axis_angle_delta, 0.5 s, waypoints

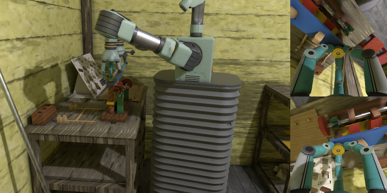R 471 -75 987, 0 0 -100, 58 82 0, 24, tips 0 -20 146, 17 10 146, -17 10 146. L 429 157 988, 0 0 -100, -100 9 0, 24, tips 0 20 146, 18 -9 147, -17 -9 146. Base. Camera -33 1277 1253, 23 -93 -29, -97 -25 3

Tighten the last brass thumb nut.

right position: 0.0 0.0 0.1; rotation: 0.01 -0.01 -1.00 3.7; gripper: 3.2; thumb: 0.0 -0.4 0.0; index: 0.4 0.2 0.0; middle: -0.3 0.2 0.0
left position: 0.0 -0.1 0.1; rotation: -0.01 0.02 -1.00 3.5; gripper: 3.2; thumb: 0.0 0.4 0.0; index: 0.3 -0.2 0.0; middle: -0.3 -0.2 0.0
base: 0.0 0.0 0.0
